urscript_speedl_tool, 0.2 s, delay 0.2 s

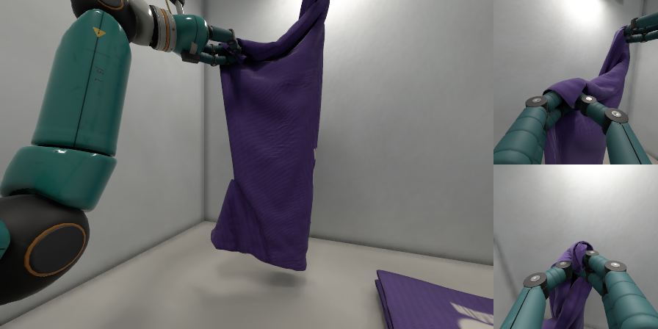R 176 -428 388, 20 1 98, 98 -1 -20, 0, tips 0 -3 145, 12 4 147, -12 3 147. L -31 -267 388, 72 -24 65, 67 -2 -74, 0, tips 0 5 146, 12 -4 148, -12 -6 147. Base. Head 10 0. Camera 308, 0 0 100, 100 0 0

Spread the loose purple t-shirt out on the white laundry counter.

speedl(in_tool([-0.014, -0.016, -0.002, 0.17, -0.08, 0.01]), a=5) # right
rq_move(255) # right
set_thumb([0.000, 0.000, 0.000]) # right
set_index([0.000, 0.000, 0.000]) # right
set_middle([0.000, 0.000, 0.000]) # right
speedl(in_tool([0.064, -0.083, -0.013, 0.05, -0.20, -0.02]), a=5) # left
rq_move(255) # left
set_thumb([0.000, 0.000, 0.000]) # left
set_index([0.000, 0.000, 0.000]) # left
set_middle([0.000, 0.000, 0.000]) # left
set_base([0.000, 0.000, 0.00])
set_head([0.00, 0.00])
